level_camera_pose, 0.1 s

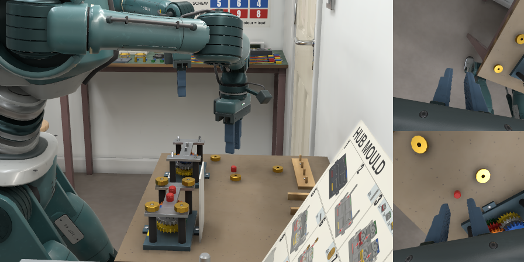R 85 420 1296, 0 100 0, -42 0 -91, 28. L -42 335 1520, 1 100 0, 9 0 -100, 20. Base. Camera 485, 0 28 96, 100 1 0
R521605574500600500458500409028 L489584630501600500509500400020 B500500500

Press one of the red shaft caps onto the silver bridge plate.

R522607574501600500458500409028
